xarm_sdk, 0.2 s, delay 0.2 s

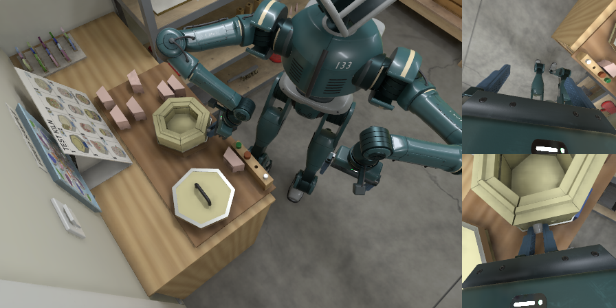R 331 -273 885, 19 -54 -82, -94 -33 0, 17. L 380 201 1075, 0 0 -100, 0 -100 0, 110. Base. Camera 831 69 1872, -41 -21 -89, -48 88 2
right.set_servo_cartesian([330.7, -273.0, 884.6, -180.0, -34.7, -70.7])
right.set_gripper_position(128)
left.set_servo_cartesian([379.9, 201.1, 1075.2, 180.0, 0.0, 0.0])
left.set_gripper_position(850)
base.move(0.0, 0.0, 0.0)

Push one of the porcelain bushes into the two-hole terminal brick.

right.set_servo_cartesian([330.6, -273.0, 884.6, -180.0, -34.8, -70.6])
right.set_gripper_position(213)
left.set_servo_cartesian([380.0, 201.2, 1074.9, 180.0, 0.0, 0.0])
base.move(-0.2, 0.2, 0.0)
